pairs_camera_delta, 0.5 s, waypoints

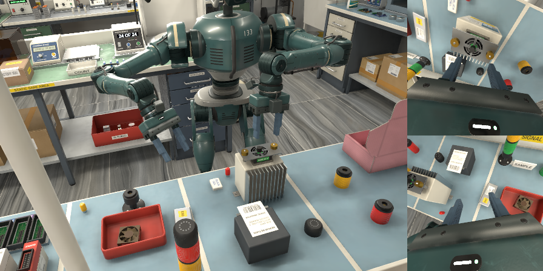R -80 49 888, 49 87 3, -71 42 -57, 60. L 193 -9 931, 0 92 39, 94 -14 32, 60. Base. Camera 756, -5 -83 -55

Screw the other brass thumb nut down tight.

R: position x=+0 y=+0 z=+0 | L: position x=+69 y=-15 z=+5 rotation rx=-8.5 ry=-57.0 rz=-15.4 | base forward=+0 left=+0 turn_left=+0.0
